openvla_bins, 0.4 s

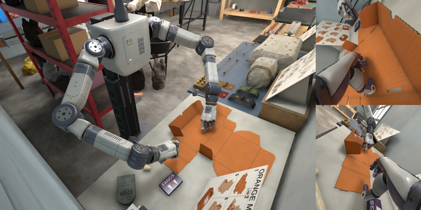R 60 233 823, 31 60 74, 76 -63 19, 33, tips 15 14 109, 15 80 110, 7 44 74, -10 40 66, -22 39 60. L 283 131 1020, 23 81 53, 50 -57 65, 28, tips 16 -17 107, 16 -77 107, 6 -44 74, -10 -40 66, -21 -39 59. Base. Camera 1555, -5 -76 -65

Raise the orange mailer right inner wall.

124 158 150 128 127 127 89 128 128 128 128 128 128 128 128 128 128 128 128 128 128 128 128 128 128 128 128 128 104 128 128 128 128 128 128 128 128 128 128 128 128 128 128 128 128 128 128
